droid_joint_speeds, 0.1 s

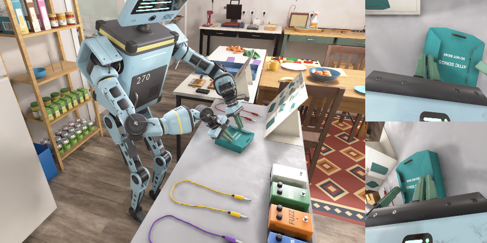R joints 69 14 -66 85 37 -55 -107, 573 50 55, 48 48 -74, -1 -84 -55, 4. L joints 69 38 -65 103 35 -77 -121, 561 193 57, 50 -2 -86, 0 -100 3, 5. Torso joints 460. Base. Camera 964 -875 716, -51 70 -50, 80 60 0

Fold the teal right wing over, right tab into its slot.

[0.00, 0.00, 0.00, 0.00, 0.00, 0.00, 0.00, 0.93, -0.02, -0.03, -0.02, -0.04, -0.03, 0.02, 0.01, 0.93, 0.000, 0.000, 0.000, 0.00]
